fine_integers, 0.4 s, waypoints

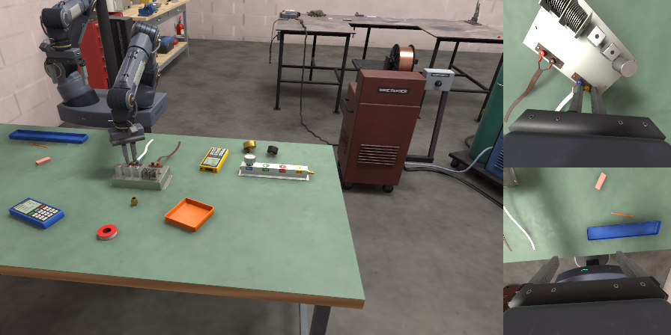R 376 30 260, 0 0 -100, 0 -100 0, 110. L 580 319 57, 0 0 -100, 59 -81 0, 15. Base. Camera 1637 842 697, -85 -7 -52, -10 99 3
37643,2977,26031,31394,7,-28,11000,58037,31879,5683,-29832,-9790,-10,1472,0,0,0

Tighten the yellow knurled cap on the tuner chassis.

37625,2976,26043,31391,7,-8,11000,58263,31692,5674,-26027,-17592,37,1472,-2,4,1
